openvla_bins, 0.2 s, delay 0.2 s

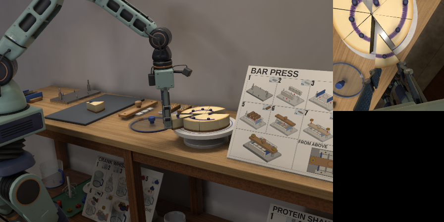R 2 31 1433, 7 95 29, 8 29 -95, 48. Base. Camera 538, -8 -95 -29

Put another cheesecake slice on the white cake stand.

139 127 128 128 128 128 88 128 128 128
